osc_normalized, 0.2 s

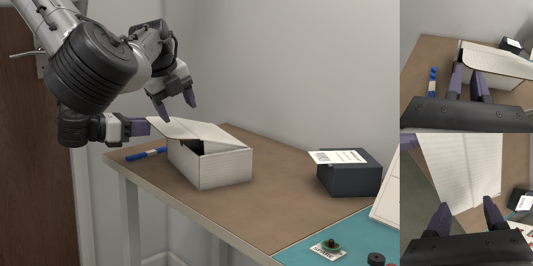R 335 -44 190, 24 32 -91, 80 47 38, 58. L 235 52 110, 86 50 -11, 51 -86 4, 18. Base. Camera 497 -1054 480, -10 94 -32, 99 11 0

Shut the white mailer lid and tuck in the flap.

[-0.034, -0.110, -0.046, 0.177, -0.131, 0.068, 0.24, 0.000, 0.000, 0.000, 0.000, 0.000, 0.000, 0.62, 0.000, 0.000, 0.000]
